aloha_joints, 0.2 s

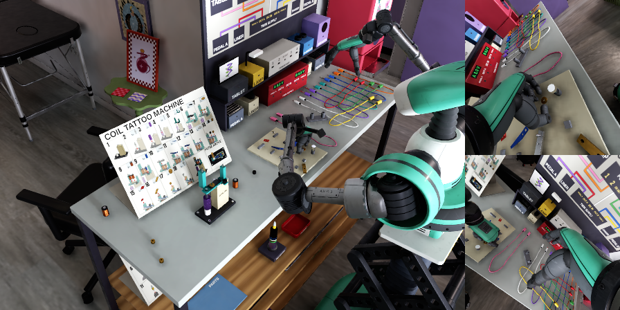R joints 77 59 -32 113 74 -102 31, 470 -262 1198, 0 0 -100, 99 17 0, 96, tips 15 -12 123, 21 106 124, 4 106 125, -13 107 122, -28 104 102. L joints 70 18 -72 83 78 -62 -22, 490 -90 908, 0 0 -100, -18 98 0, 14, tips 17 -26 106, 17 -68 107, 7 -43 74, -10 -40 66, -21 -39 60. Torso joints 275. Base. Camera -138 1040 1950, 50 -57 -65, -75 -66 0
[1.215, 0.315, -1.249, 1.457, 1.355, -1.077, -0.392, 0.15, 0.017, -0.026, 0.106, 0.017, -0.068, 0.107, 0.007, -0.043, 0.074, -0.010, -0.040, 0.066, -0.021, -0.039, 0.060, 1.351, 1.038, -0.562, 1.964, 1.300, -1.781, 0.535, 1.00, 0.015, -0.012, 0.123, 0.021, 0.106, 0.124, 0.004, 0.106, 0.125, -0.013, 0.107, 0.122, -0.028, 0.104, 0.102, 0.275, 0.000, 0.000, 0.000]

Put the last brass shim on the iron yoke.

[1.209, 0.314, -1.251, 1.454, 1.351, -1.070, -0.396, 0.15, 0.017, -0.026, 0.106, 0.017, -0.068, 0.107, 0.007, -0.043, 0.074, -0.010, -0.040, 0.066, -0.021, -0.039, 0.060, 1.351, 1.039, -0.562, 1.964, 1.300, -1.781, 0.535, 1.00, 0.015, -0.012, 0.123, 0.021, 0.106, 0.124, 0.004, 0.106, 0.125, -0.013, 0.107, 0.122, -0.028, 0.104, 0.102, 0.275, 0.000, 0.000, 0.000]
